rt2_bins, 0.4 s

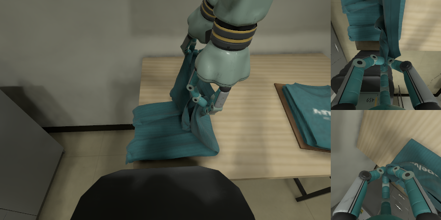R 575 -118 266, 44 12 -89, -90 3 -44, 2, tips 0 -6 147, 7 8 147, -10 6 146. L 337 -118 266, 0 0 -100, 50 -87 0, 1, tips 0 5 147, 10 -6 141, -5 -8 148. Base. Head -3 50. Camera 103 -7 537, 64 -3 -77, -5 -100 0

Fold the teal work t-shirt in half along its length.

0 128 128 128 128 128 128 172 128 128 128 128 128 128 128 128 128 128 128 128 128 128 128 180 128 128 128 128 128 128 128 128 128 128 128 128 128 128
